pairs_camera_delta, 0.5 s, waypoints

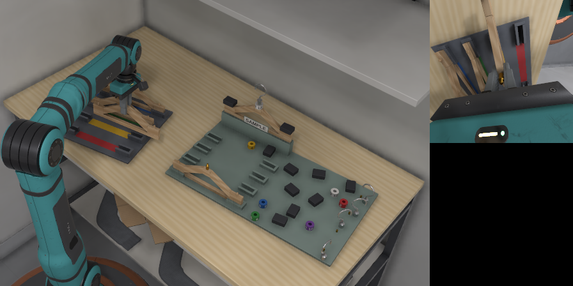R -299 -113 1902, -9 79 61, -48 51 -72, 11. Camera 1376, 3 -72 -69

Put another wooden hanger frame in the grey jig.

position x=-68 y=-14 z=+41 rotation rx=-1.1 ry=-2.4 rz=+0.0 grip=-11
